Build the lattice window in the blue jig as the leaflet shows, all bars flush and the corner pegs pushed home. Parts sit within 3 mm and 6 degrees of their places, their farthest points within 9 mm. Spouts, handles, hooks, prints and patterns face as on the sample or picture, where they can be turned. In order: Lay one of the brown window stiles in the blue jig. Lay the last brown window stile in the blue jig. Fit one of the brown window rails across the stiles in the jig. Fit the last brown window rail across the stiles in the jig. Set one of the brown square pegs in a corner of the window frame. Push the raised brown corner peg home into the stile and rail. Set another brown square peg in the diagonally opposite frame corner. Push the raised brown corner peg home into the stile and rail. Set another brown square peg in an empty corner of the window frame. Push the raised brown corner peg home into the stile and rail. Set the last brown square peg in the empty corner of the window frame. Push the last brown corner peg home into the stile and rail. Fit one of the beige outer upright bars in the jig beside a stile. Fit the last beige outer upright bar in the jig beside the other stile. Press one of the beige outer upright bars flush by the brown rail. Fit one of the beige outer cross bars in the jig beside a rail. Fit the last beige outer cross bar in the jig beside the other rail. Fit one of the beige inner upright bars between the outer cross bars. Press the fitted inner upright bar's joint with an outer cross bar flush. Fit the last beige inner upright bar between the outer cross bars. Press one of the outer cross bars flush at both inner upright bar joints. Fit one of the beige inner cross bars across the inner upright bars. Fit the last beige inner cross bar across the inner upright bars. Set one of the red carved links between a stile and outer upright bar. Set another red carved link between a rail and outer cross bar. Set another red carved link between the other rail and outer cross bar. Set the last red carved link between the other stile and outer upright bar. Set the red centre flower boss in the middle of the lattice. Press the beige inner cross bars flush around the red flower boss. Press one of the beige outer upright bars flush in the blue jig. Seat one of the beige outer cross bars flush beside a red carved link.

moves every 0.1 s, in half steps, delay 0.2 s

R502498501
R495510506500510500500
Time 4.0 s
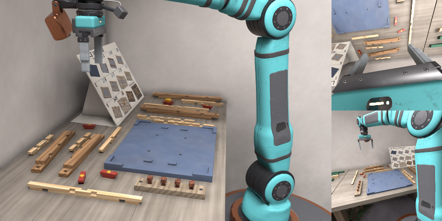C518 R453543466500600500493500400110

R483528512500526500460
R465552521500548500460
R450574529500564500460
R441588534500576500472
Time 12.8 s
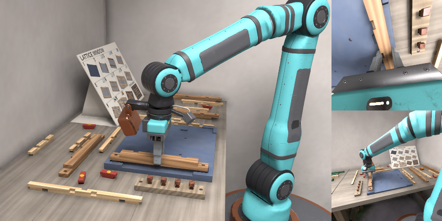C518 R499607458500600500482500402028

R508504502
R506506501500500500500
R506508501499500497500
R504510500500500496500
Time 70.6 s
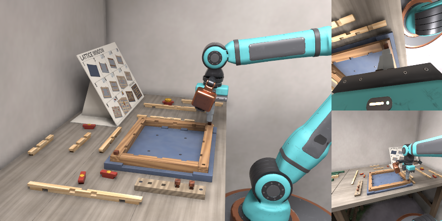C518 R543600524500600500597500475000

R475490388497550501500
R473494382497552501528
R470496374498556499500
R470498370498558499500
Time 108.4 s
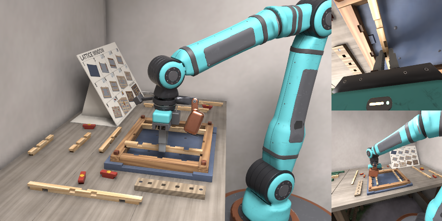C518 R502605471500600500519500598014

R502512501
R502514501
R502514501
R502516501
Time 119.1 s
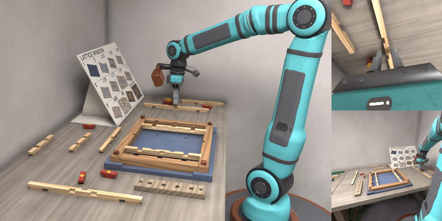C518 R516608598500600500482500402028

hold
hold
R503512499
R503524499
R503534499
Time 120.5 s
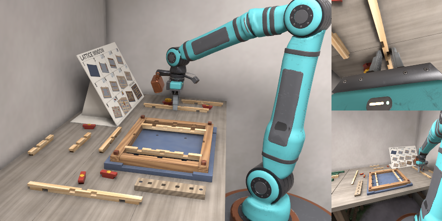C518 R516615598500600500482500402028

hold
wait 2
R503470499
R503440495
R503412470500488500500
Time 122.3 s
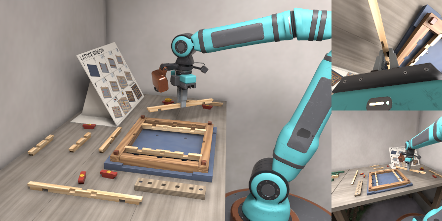C518 R520597548500600501552501415014

R512500357497440501500
R511500359496440500500
R512502361496440500500
R512508361496440498500
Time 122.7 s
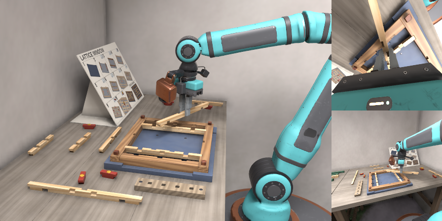C518 R521597524500600501579501439014

R511514363498442499500
R509528391498454499500
R507542430497470501500
R504540469
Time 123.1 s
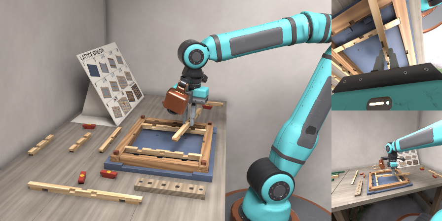C518 R523597504500600501594500465014

R502528487
hold
hold
R502500501
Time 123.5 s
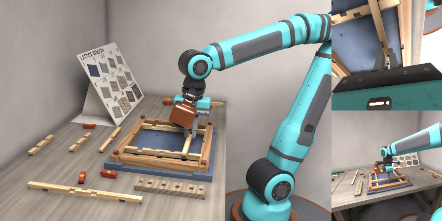C518 R524604493500600500598500482014

hold
hold
hold
hold
hold
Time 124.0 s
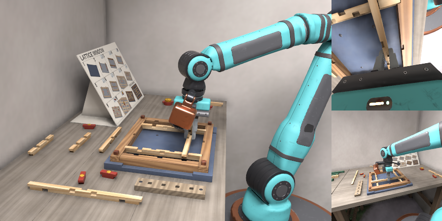C518 R524604492500600500598500482014

hold
R502498501
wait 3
R502502501
R502506501
R502510501
R503510499
R503510499
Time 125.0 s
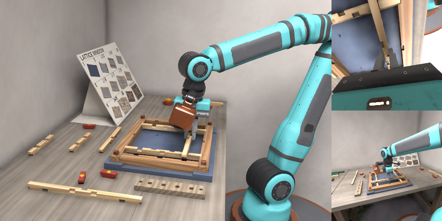C518 R524605493500600500598500482014

R503510499
R500512500
R502514501
R500514500
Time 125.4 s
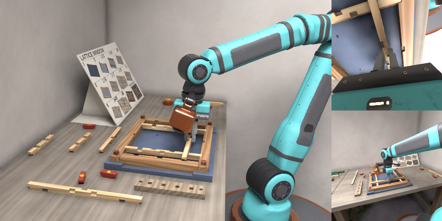C518 R524607493500600500598500482014

R502514501
R502514501
R503512499
hold
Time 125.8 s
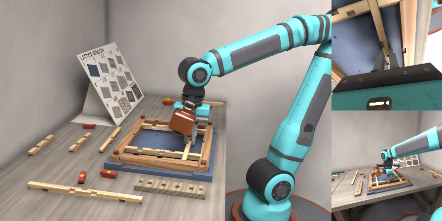C518 R524609493500600500598500482014

hold
R503504499500500500510
R503500499
R503498499
hold
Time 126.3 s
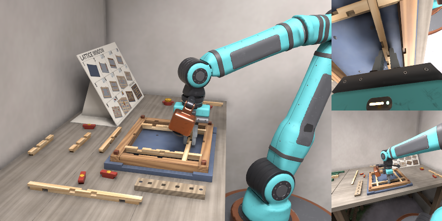C518 R524610493500600500598500482024

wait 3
R500498500
hold
hold
R499470497500502500500
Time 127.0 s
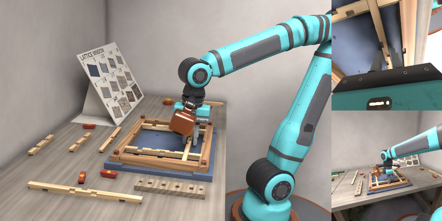C518 R524609492500600500598500482024

R492444489500506500500
R466428465500524500500
R438436436500542500500
R411456412500558500500
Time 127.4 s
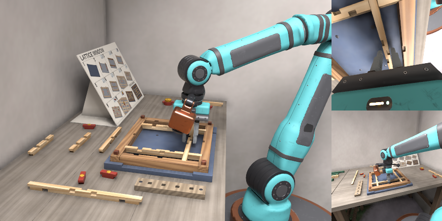C518 R523608492500600500598500481024

R401474401500564500505
R397488396500566500500
R397494396500568500500
R397498396500568500500
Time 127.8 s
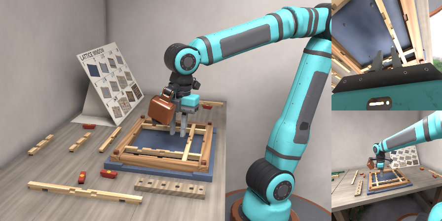C518 R513598482500600500591500459024

R399498397499568502500
R399498397499568502500
R399498397499568502500
R397498396497568501500
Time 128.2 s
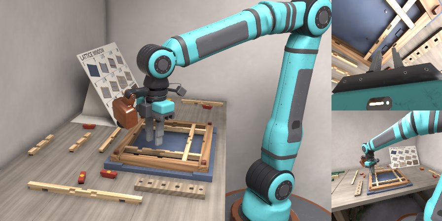C518 R495597465501600501568500427029

R397500396497568501500
R398502399499568502500
R400508400499568502500
R402520404499564502500
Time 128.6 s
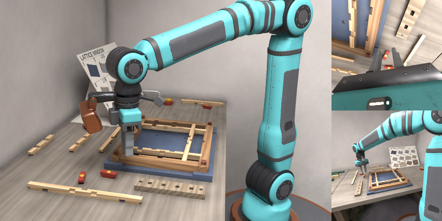C518 R476597446500600500530500405029

R410534412499560502500
R435548437500542500500
R465554463500526500500
R489540486
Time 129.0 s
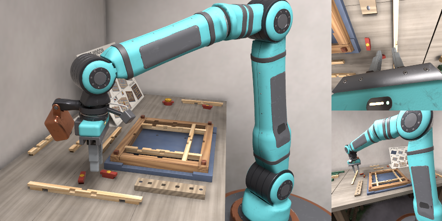C518 R461599431500600500497500400029

R499520497
hold
hold
hold
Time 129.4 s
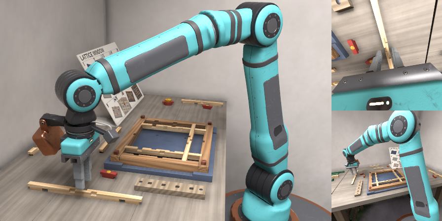C518 R454607424500600501481501402029

hold
hold
R503496504
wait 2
R503510504
R501524503
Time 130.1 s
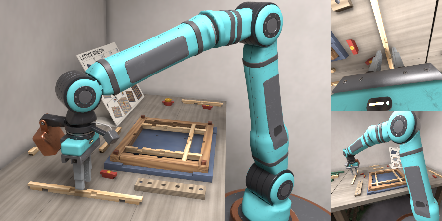C518 R454608424500600500481500402029

R501534503
R502532501
R502522501
R502514501
